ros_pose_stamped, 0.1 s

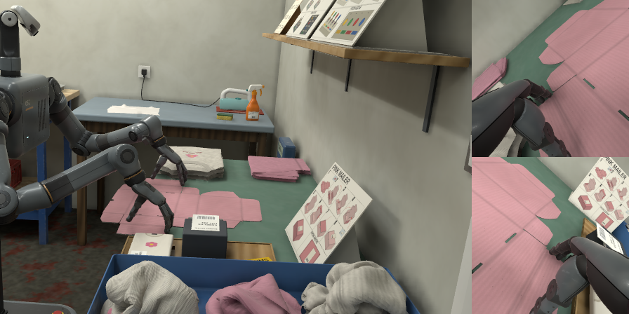R 555 -224 25, -13 -1 -99, 99 1 -13, 96, tips 17 -13 122, 29 106 123, 6 107 124, -18 107 121. L 553 219 23, -12 -1 -99, -99 -1 12, 96, tips 17 13 122, 29 -106 123, 6 -107 124, -18 -107 121. Base. Camera 785 -1640 626, 1 97 -26, 100 1 8
right_pose: {position: {x: 0.5551, y: -0.2240, z: 0.0251}, orientation: {x: -0.701, y: -0.710, z: 0.050, w: 0.043}}
right_gripper: {position: 0.0960}
right_thumb: {thumb_x: 0.0169, thumb_y: -0.0130, thumb_z: 0.1218}
right_index: {index_x: 0.0291, index_y: 0.1062, index_z: 0.1234}
right_middle: {middle_x: 0.0056, middle_y: 0.1074, middle_z: 0.1244}
right_ring: {ring_x: -0.0180, ring_y: 0.1069, ring_z: 0.1211}
left_pose: {position: {x: 0.5527, y: 0.2194, z: 0.0232}, orientation: {x: 0.709, y: -0.703, z: -0.040, w: 0.044}}
left_gripper: {position: 0.0960}
left_thumb: {thumb_x: 0.0168, thumb_y: 0.0130, thumb_z: 0.1218}
left_index: {index_x: 0.0291, index_y: -0.1063, index_z: 0.1234}
left_middle: {middle_x: 0.0056, middle_y: -0.1066, middle_z: 0.1243}
left_ring: {ring_x: -0.0180, ring_y: -0.1070, ring_z: 0.1210}
base: {forward: 0.0000, left: 0.0000, turn_left: 0.000}

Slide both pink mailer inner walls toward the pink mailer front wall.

right_pose: {position: {x: 0.5596, y: -0.2241, z: 0.0230}, orientation: {x: -0.700, y: -0.711, z: 0.052, w: 0.046}}
right_thumb: {thumb_x: 0.0168, thumb_y: -0.0127, thumb_z: 0.1219}
right_index: {index_x: 0.0291, index_y: 0.1059, index_z: 0.1235}
right_middle: {middle_x: 0.0056, middle_y: 0.1057, middle_z: 0.1249}
right_ring: {ring_x: -0.0180, ring_y: 0.1068, ring_z: 0.1211}
left_pose: {position: {x: 0.5582, y: 0.2189, z: 0.0220}, orientation: {x: 0.709, y: -0.703, z: -0.040, w: 0.045}}
left_thumb: {thumb_x: 0.0168, thumb_y: 0.0126, thumb_z: 0.1220}
left_index: {index_x: 0.0291, index_y: -0.1060, index_z: 0.1235}
left_middle: {middle_x: 0.0056, middle_y: -0.1076, middle_z: 0.1243}
base: {forward: -0.0028, left: 0.0000, turn_left: 0.000}
